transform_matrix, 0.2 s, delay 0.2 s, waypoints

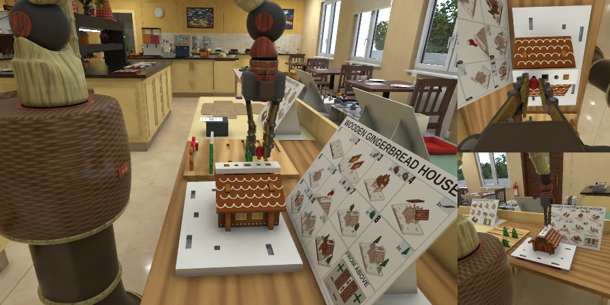R 585 -39 206, 0 1 -100, -98 -21 0, 20. Base. Camera 594 -718 445, -12 93 -35, 99 13 1
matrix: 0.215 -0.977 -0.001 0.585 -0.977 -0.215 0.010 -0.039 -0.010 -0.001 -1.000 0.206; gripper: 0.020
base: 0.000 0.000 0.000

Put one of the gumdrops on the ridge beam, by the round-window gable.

matrix: 0.216 -0.976 0.003 0.584 -0.976 -0.216 0.008 -0.038 -0.007 -0.004 -1.000 0.200; gripper: 0.012
base: 0.000 0.001 0.000
